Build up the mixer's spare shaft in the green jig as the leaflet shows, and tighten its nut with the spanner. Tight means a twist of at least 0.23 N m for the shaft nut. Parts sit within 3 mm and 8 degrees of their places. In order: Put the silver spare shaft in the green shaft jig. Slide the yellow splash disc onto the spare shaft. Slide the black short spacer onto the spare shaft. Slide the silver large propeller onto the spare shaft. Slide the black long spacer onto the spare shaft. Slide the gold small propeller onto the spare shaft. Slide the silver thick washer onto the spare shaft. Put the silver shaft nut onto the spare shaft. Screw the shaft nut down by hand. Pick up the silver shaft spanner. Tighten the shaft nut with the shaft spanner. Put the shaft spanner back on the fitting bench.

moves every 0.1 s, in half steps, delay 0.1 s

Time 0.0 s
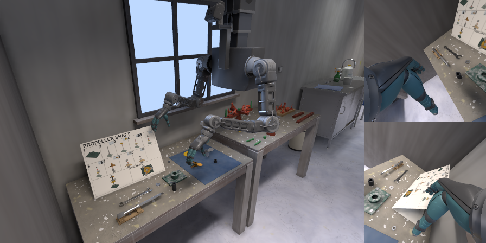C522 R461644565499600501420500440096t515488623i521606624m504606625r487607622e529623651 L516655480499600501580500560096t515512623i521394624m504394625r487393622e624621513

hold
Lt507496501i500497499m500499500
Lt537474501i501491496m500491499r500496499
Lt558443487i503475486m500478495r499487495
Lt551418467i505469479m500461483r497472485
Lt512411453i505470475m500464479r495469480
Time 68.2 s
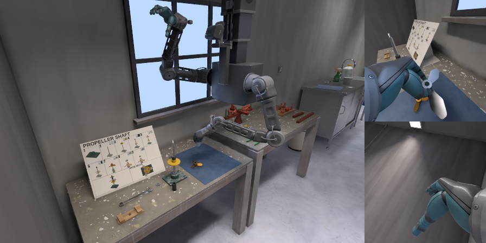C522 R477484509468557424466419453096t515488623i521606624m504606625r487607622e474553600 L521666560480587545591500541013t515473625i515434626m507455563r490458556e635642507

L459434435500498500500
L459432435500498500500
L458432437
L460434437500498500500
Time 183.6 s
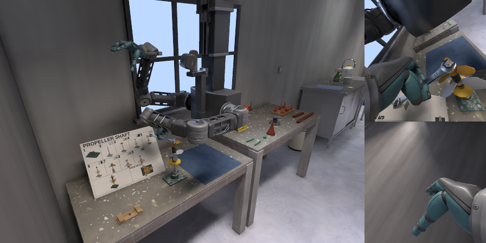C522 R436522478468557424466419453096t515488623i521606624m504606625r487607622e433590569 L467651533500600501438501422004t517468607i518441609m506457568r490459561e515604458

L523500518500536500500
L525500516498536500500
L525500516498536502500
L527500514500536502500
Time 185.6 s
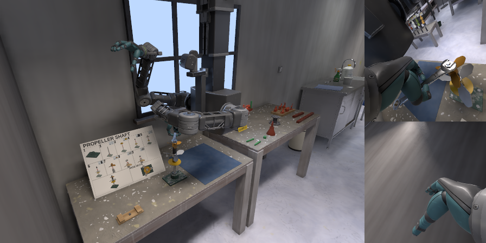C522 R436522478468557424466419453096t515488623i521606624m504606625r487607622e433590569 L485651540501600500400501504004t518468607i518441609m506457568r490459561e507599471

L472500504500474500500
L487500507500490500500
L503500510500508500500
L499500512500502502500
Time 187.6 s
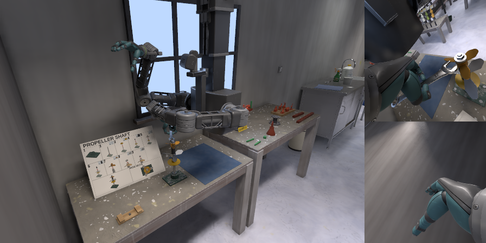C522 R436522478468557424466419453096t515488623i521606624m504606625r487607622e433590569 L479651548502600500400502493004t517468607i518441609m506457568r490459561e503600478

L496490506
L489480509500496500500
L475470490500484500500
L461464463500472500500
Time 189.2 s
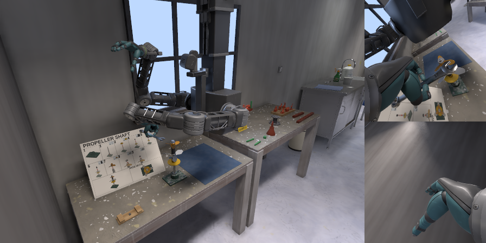C522 R436522478468557424466419453096t515488623i521606624m504606625r487607622e433590569 L451639512503600503440504420004t517468607i518441609m506457568r490459561e514598460

L477562464500462500500
L478570466500462500500
L478574468500464500500
L478572468502464500500
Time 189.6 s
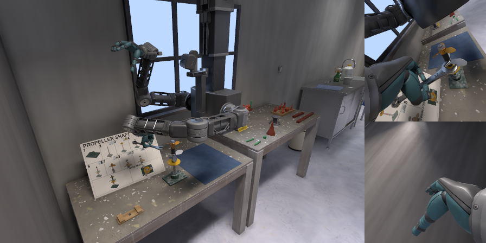C522 R436522478468557424466419453096t515488623i521606624m504606625r487607622e433590569 L446654505502600504464504407004t517468607i518441609m506457568r490459561e517605455

L478572468502462502500
L480572466500462502500
L480572468500462500500
L478574468502462500500
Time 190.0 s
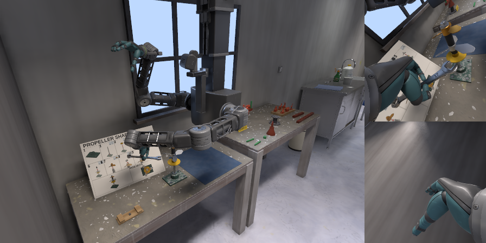C522 R436522478468557424466419453096t515488623i521606624m504606625r487607622e433590569 L441670498501600505491505400004t517468607i518441609m506457568r490459561e521612451

L478572468502464500500
L478572466500464500500
L478572466500462502500
L478572468500462502500
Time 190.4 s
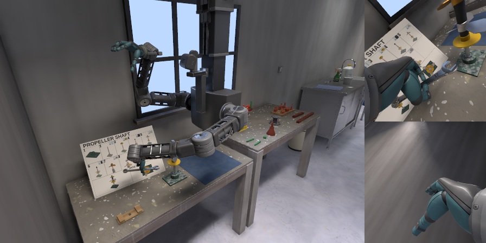C522 R436522478468557424466419453096t515488623i521606624m504606625r487607622e433590569 L436688490499600506523506403004t517468607i518441609m506457568r490459561e524620450

L478572468502462502500
L478572468502462502500
L478574468500464500500
L480572470500464500500
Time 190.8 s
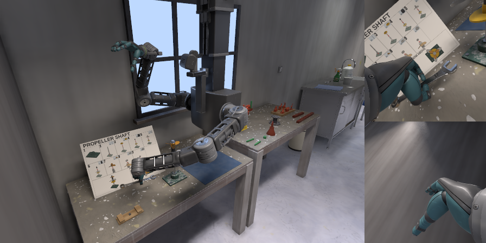C522 R436522478468557424466419453096t515488623i521606624m504606625r487607622e433590569 L432702484497600506546507412004t517468607i518441609m506457568r490459561e525628451

L484568477500470502500
L489564481500480502500
L493550491500490500500
L496534498
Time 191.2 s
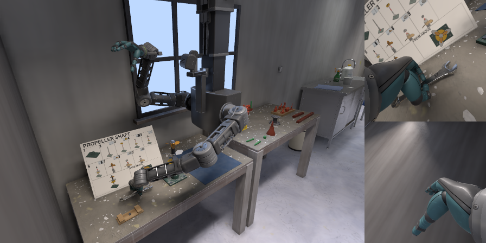C522 R436522478468557424466419453096t515488623i521606624m504606625r487607622e433590569 L429717479496600506562507422004t517468607i518441609m506457568r490459561e525635454

L498520500
L500512500
L502510500t500494497i501507497m500500499
L502508500t500494497r500499499
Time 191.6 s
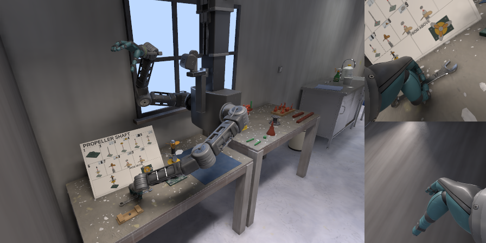C522 R436522478468557424466419453096t515488623i521606624m504606625r487607622e433590569 L428720479496600506563507422004t518467606i518441609m506457568r490459561e524637456

hold
Lt500493497i502508497m500499498r500499498
L502508500t500495497i501506497r500500499
Lt500498499i500502499m500501500r500501500
L502506500t500501500i499499500m500501501
Lt500504501i500497500r500500501
Lt499506502i499495500
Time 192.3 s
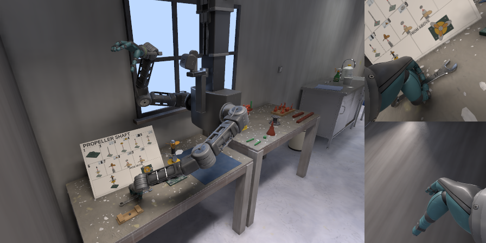C522 R436522478468557424466419453096t515488623i521606624m504606625r487607622e433590569 L428720479496600505563507422006t518468606i518439609m506457567r490459559e524637456

Lt499509501i499491499m500500504r500500503
Lt499510502m500500505r500501504
L504498500t499510502i500496499m500500505r500501505
L504492498t499508501m500500503
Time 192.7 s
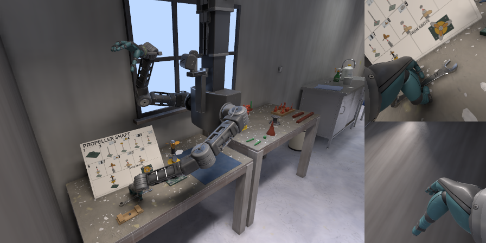C522 R436522478468557424466419453096t515488623i521606624m504606625r487607622e433590569 L428720479496600505563507422018t517477606i517430608m506457572r490459564e524637456

L502474498i500501500m500500502r500500502
L502452500t500498499r500500501
L504430504t501495500
L510418507t501494500
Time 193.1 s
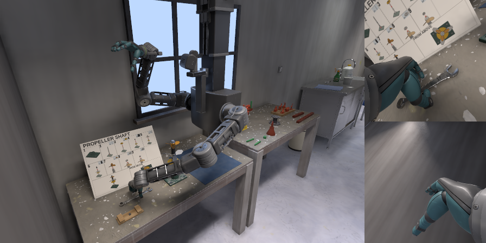C522 R436522478468557424466419453096t515488623i521606624m504606625r487607622e433590569 L429711479496600505563507422020t517478606i517431608m506457574r490460566e526631451

L513412509
L515412511500500500500
L513424511
L510442507e509456485
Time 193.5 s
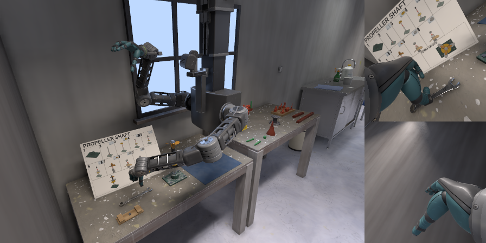C522 R436522478468557424466419453096t515488623i521606624m504606625r487607622e433590569 L432692481495600505563507422016t517475606i517431608m506457574r490460566e531619444

L506468504
hold
hold
hold
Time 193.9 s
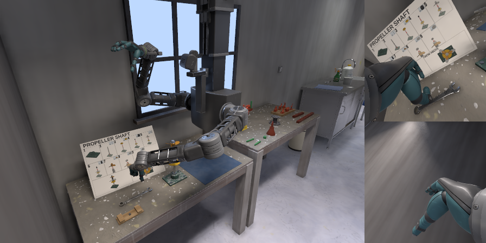C522 R436522478468557424466419453096t515488623i521606624m504606625r487607622e433590569 L433688482496600505563507422016t517475606i517431608m506457574r490460566e531615443

hold
hold
L500500500
hold
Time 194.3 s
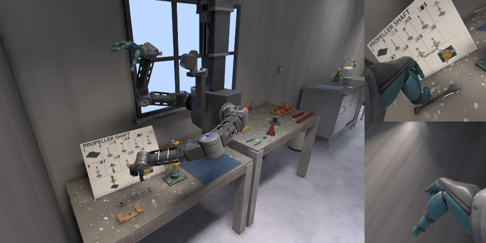C522 R436522478468557424466419453096t515488623i521606624m504606625r487607622e433590569 L433688482496600505563507422016t517475606i517431608m506457574r490460566e531615443

hold
hold
hold
hold
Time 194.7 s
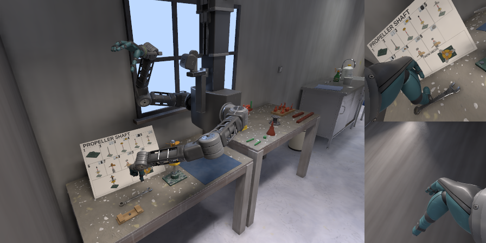C522 R436522478468557424466419453096t515488623i521606624m504606625r487607622e433590569 L433688482496600505563507422016t517475606i517431608m506457574r490460566e531615443

done
